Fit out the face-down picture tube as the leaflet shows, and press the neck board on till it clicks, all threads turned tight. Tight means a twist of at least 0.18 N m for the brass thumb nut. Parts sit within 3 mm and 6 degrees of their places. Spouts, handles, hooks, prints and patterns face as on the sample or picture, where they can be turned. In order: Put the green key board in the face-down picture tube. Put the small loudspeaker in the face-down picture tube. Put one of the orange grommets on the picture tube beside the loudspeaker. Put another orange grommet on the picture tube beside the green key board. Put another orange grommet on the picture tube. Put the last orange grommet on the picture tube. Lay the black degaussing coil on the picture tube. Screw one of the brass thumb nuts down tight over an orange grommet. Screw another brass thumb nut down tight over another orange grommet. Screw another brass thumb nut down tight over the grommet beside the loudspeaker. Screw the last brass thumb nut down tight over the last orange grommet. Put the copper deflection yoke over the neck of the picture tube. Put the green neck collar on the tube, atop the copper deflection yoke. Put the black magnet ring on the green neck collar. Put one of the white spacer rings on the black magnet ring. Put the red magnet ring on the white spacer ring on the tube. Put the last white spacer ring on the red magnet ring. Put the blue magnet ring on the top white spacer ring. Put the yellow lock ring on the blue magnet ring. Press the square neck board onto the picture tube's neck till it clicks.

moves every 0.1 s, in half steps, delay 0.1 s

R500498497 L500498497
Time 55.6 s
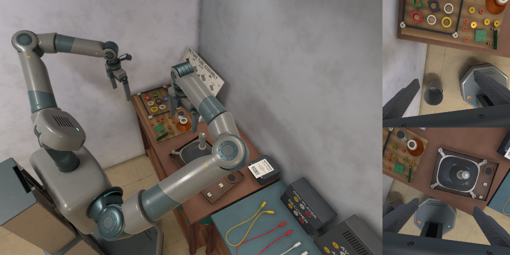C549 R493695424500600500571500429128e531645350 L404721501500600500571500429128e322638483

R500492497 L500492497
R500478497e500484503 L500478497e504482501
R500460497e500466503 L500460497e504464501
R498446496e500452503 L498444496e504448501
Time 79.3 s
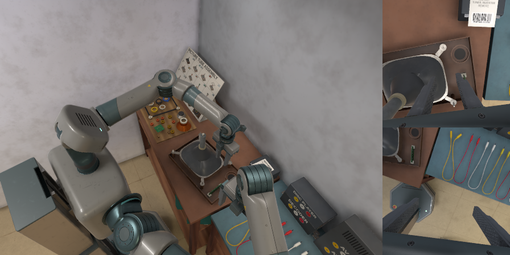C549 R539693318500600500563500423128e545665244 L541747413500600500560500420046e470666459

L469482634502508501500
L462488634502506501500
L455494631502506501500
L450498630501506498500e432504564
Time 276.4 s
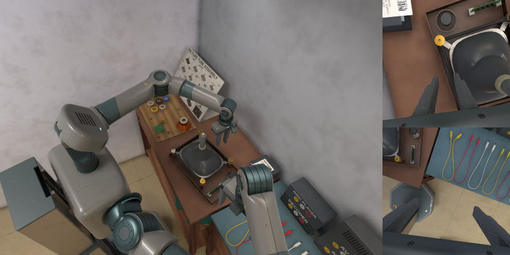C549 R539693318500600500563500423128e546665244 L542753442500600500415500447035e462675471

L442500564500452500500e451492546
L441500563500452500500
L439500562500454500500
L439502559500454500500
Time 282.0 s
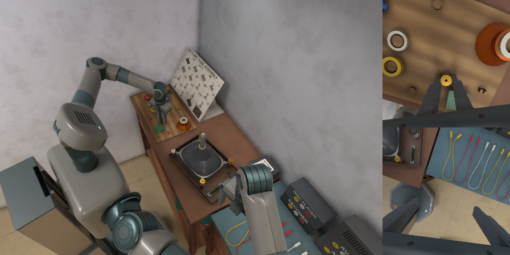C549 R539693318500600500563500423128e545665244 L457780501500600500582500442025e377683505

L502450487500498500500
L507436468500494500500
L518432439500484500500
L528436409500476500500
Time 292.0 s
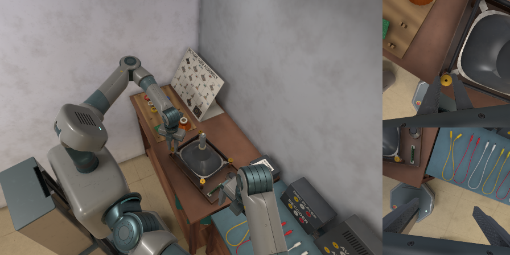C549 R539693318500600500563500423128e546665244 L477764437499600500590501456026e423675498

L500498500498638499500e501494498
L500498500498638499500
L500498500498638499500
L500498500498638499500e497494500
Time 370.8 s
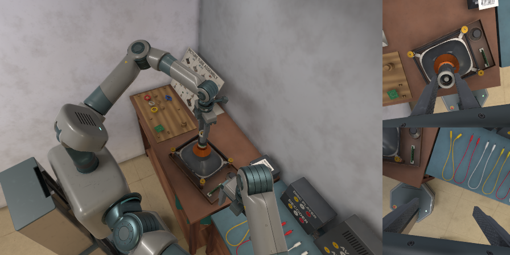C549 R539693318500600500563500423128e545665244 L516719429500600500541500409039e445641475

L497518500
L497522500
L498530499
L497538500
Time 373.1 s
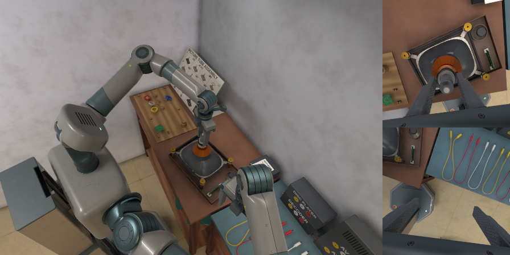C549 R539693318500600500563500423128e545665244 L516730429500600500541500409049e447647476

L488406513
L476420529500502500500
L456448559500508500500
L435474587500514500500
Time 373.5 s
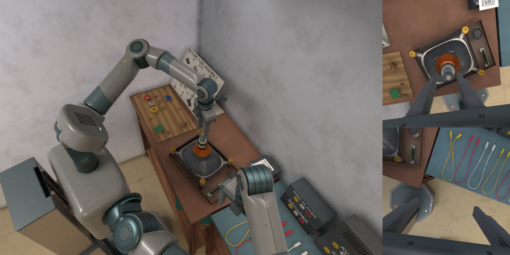C549 R539693318500600500563500423128e545665244 L515715431500600500541500409049e443640476

L424494605500522500500e408516563
L419508609500528500509e402524564
L419518609500532500500e402532561
L420524607500536500500e404540558
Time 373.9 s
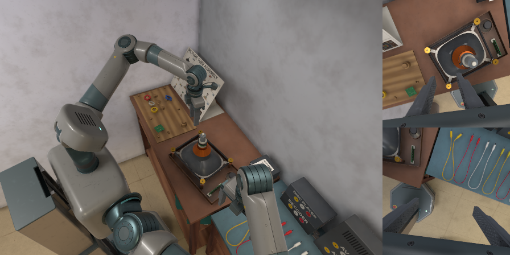C549 R539693318500600500563500423128e545665244 L502713450501600500528500404057e423643489

L419530609502538501500e406544552
L421534609502538501500e405548547
L420538607502538501500e408548539
L421538609500538500500e408548533
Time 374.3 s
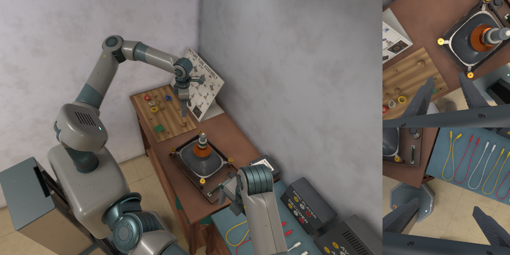C549 R539693318500600500563500422128e545665244 L490718466501600500508500400058e410649496

L421542606500538500500e408550529
L422544604500538500500e413546523
L423546603502538501500
L425548604502538501500
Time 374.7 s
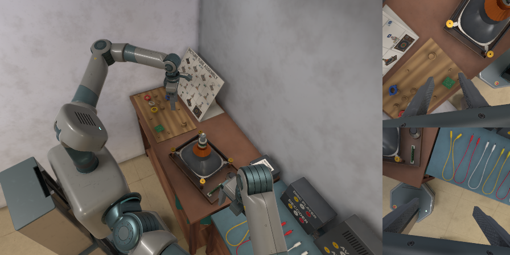C549 R539693318500600500563500423128e545665244 L477725485501600499485499401058e393657502

L425550604502536501500
L425552604500536500500
L425554601501538498500e433538503
L425554601503538500500
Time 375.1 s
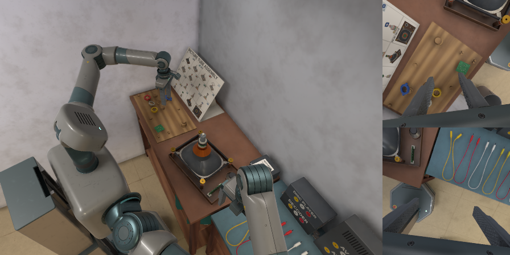C549 R539693318500600500563500423128e545665244 L462735505500600499460499408058e375667504

L426556599503538500500
L427558598502538501500
L429562599502538501500
L430562597503538500500e465526496
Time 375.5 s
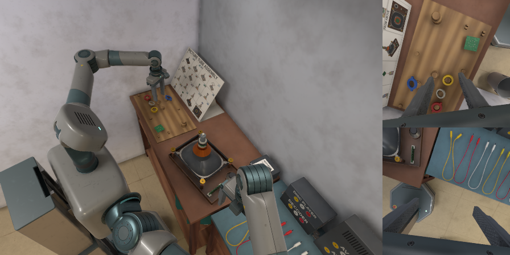C549 R538693318500600500563500423128e545665244 L449746523500600499440499420058e366674503

L428564596501538498500
L429566595501538498500
L431570593502536501500
L433572593502532501500
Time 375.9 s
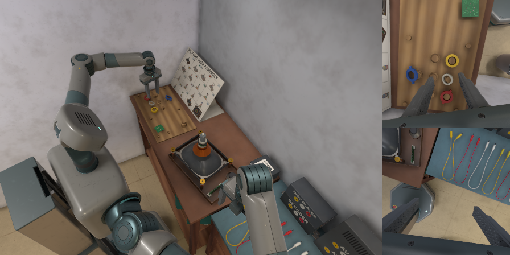C549 R538693318500600500563500423128e545665244 L439756538500600499425500433058e362677503

L439574585503524500500
L445572574503516500500
L459560554503510500500
L475544534
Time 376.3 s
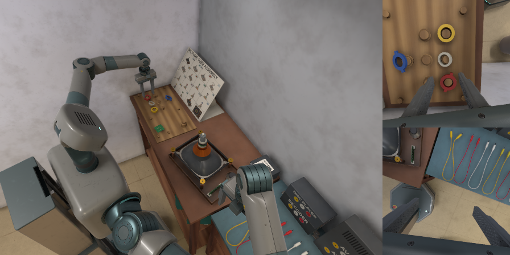C549 R539693318500600500563500423128e545665244 L428769553500600499416500446058e362683503

L488524516e512504504
hold
hold
hold
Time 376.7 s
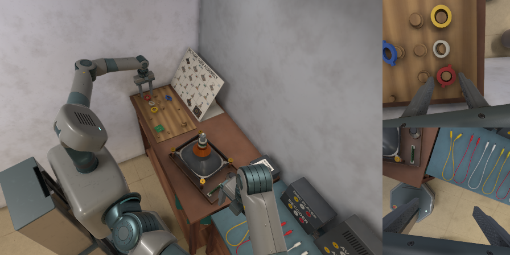C549 R539693318500600500563500422128e545665244 L425775558500600501414500448058e363685503

hold
L500508497
L498516496
L498522496
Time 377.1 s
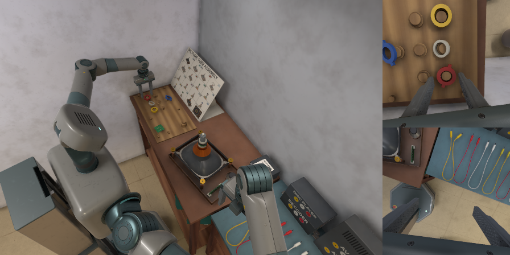C549 R538693318500600500563500423128e545665244 L425776558500600501415500448058e363685503

L497522498
hold
L500506497498500499484
hold
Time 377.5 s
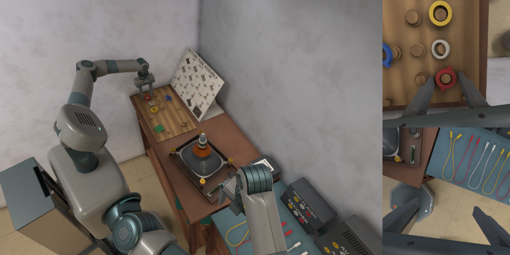C549 R539693318500600500563500423128e545665244 L424779558499600501415500448058e363686504

L500500497
hold
L498500499498500499492
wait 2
L498486499
L501470496
L513450480
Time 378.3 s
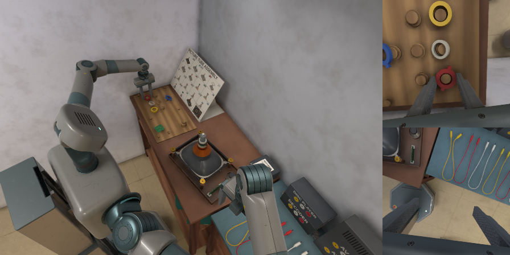C549 R539693318500600500563500422128e545665244 L424779558500600501415500448047e363687504

L528436456498498499500
L547430430500496500500
L560428413500492500500e504468501
L566432405499490502500
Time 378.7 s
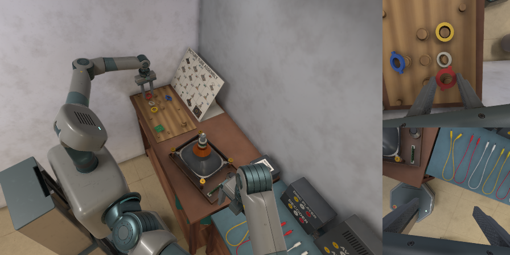C549 R538692318500600500563500423128e545665244 L430768550500600501415501447047e361683503

L570434400497488500500
L569436397497486500500
L571438395498484499500
L569440397498484499500e541472506
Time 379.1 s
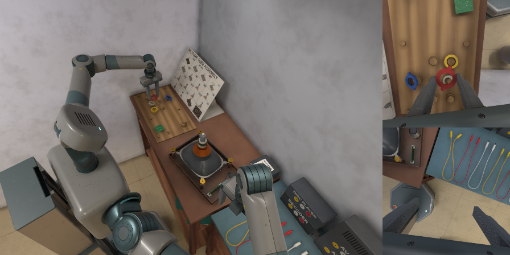C549 R539693318500600500563500423128e545665244 L442757533500600501420500440047e363678503

L571442395498484499500e546466505
L572442397498484499500
L571442395499484502500
L571442395497484500500
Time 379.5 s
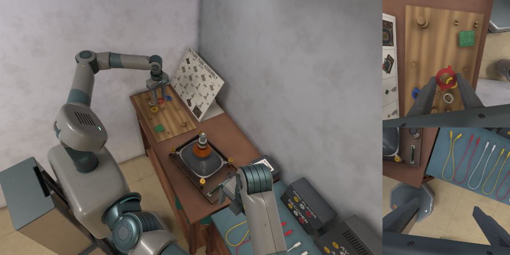C549 R539693318500600500563500423128e545665244 L455747515500600501426501432047e369673504

L572444394498486499500
L572446397498486499500e577462497
L572446397500484500500e585458493
L572448397500484500500e590456490
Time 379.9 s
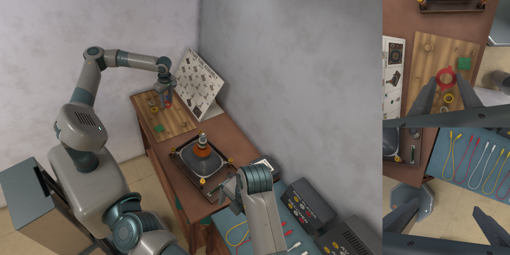C549 R539692318500600500563500423128e545665244 L468737497500600500433500426047e381667504

L572448394500484500500e594458485
L572448394498484499500e594458481
L572450394498484499500e596456475
L572450394498484499500
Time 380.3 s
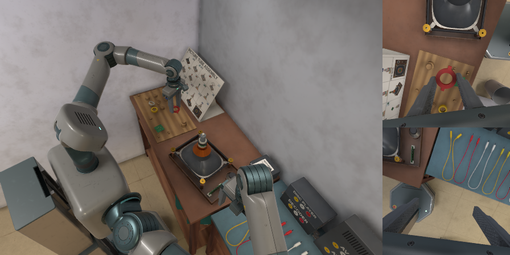C549 R539693318500600500563500423128e545665244 L482727476500600501442501419047e401657501

L572452394498486499500
L572454394498486499500
L572456394498486499500e603460452
L572458394500484500500e602460447
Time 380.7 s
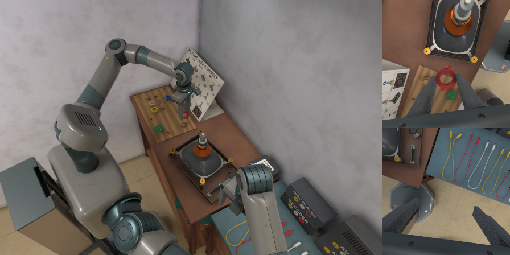C549 R539693318500600500563500423128e545665244 L494720460500600500448500415047e414652496

L573460392500484500500e603462439
L574466391498486499500e601470435
L572476394498490499500e597476433
L564494408e584490441
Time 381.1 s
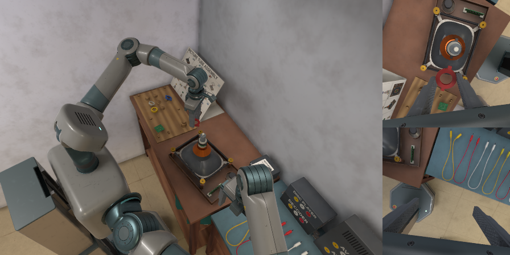C549 R539693318500600500563500423128e545665244 L507714441500600500456500410047e432645486

L549514427e570502453
L528528456500498497500
L512530481
L498520496
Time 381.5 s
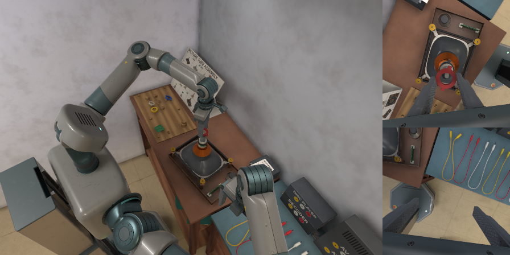C549 R539693318500600500563500423128e545664244 L516717429500600500458500409047e445643477

L497508500
L497500500
hold
hold
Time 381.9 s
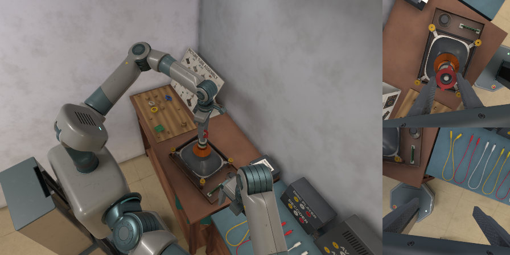C549 R539693318500600500563500423128e545664244 L516719429500600500458500409047e445645477

L496500502
L496504502
L496508502
L497514500
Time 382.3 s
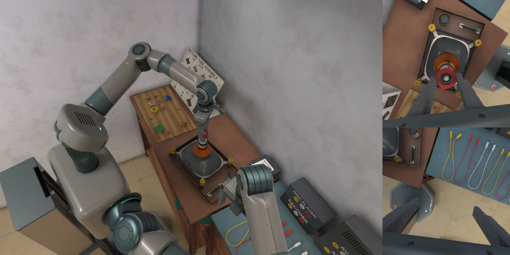C549 R539693318500600500563500422128e545665244 L516719429500600500458500409047e445645477

L496522499
L496530499
L496538499
L497540500
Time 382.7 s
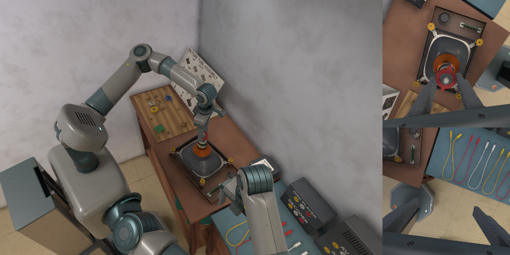C549 R539693318500600500563500423128e545665244 L516724429500600500458500409047e446648478

L497538500
L497530500
L497518500
hold
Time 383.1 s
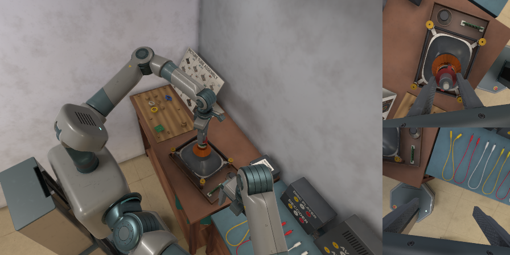C549 R539693318500600500563500423128e545665244 L516730429500600500458500409047e447651479

hold
L498500499500500500510
hold
hold
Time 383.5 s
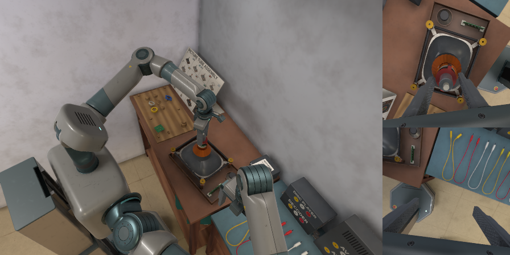C549 R539693318500600500563500423128e545665244 L516731429500600500458500409057e447652479

hold
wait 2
L497482500
L497464500e496482495
L497436500e493464490
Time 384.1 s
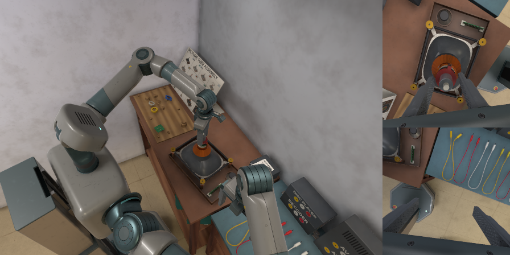C549 R539693318500600500563500423128e545665244 L516729429500600500458500409057e447652478

L495418504e488456489
L485420514
L476436529
L457466558500498500500
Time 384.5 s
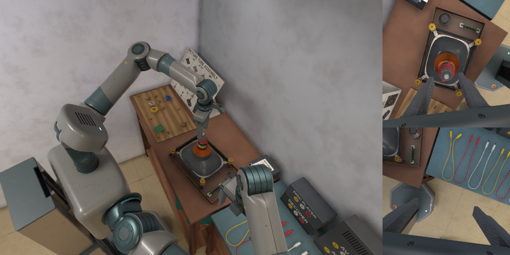C549 R539693318500600500563500423128e545665244 L515717430500600500458500409057e445645477

L439492582500496500500
L427516598499492502500e416518559
L423528603499490502493e409522559
L425536601500490500500
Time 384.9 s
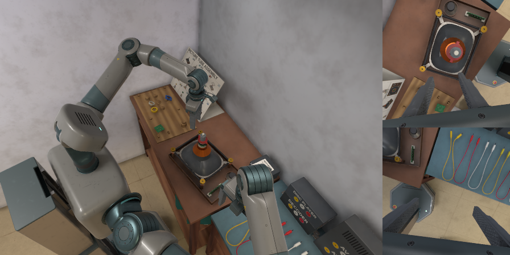C549 R539693318500600500563500423128e545665244 L505716444500600500461500408057e433645485

L426540599500488500500
L424544598502488501500
L425546601502488501500e409538542
L425546601502488501500e408536536
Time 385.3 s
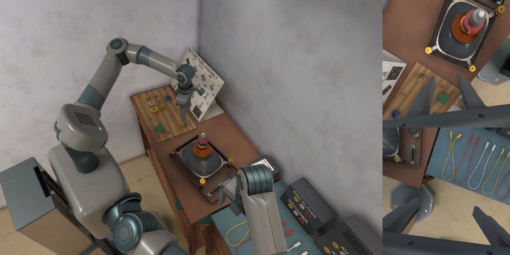C549 R539693318500600500563500422128e545665244 L492723462500600500467500405050e416651495

L426548599500488500500e409538532
L427548598500488500500e412540527
L427550598500488500500e413540523
L427552598502486501500
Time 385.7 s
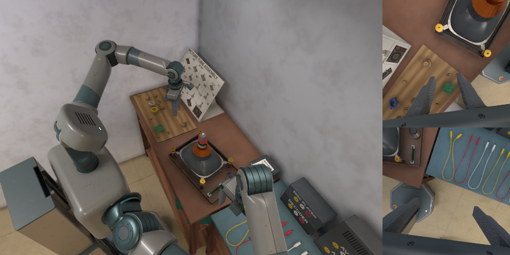C549 R539693318500600500563500423128e545665244 L478733481500600500475500403050e395659502

L427552598502486501500
L428554596502488501500
L428554596500488500500
L428556596500488500500e435534504
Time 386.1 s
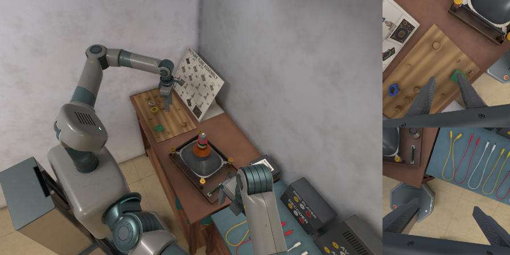C549 R539693318500600500563500423128e545665244 L466742499500600500483499401050e381667504

L428556596501488498500
L429554595503488500500
L429556595502488501500
L429558595502488501500
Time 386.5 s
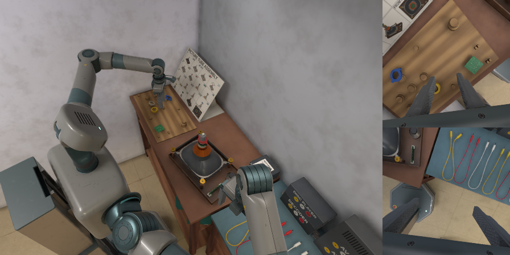C549 R538693318500600500563500422128e545665244 L454752515500600500490500400050e370672504

L431560593500488500500e462528497
L431562593503488500500e470526497
L433562590503488500500e477524498
L438564583
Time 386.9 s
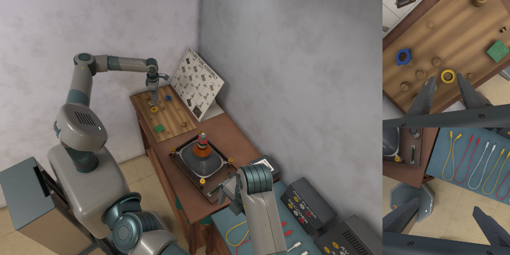C549 R538693318500600500563500423128e545665244 L443762530500600499496499400050e365676504

L445562574501494498500
L459554554
L473540532
L489522514
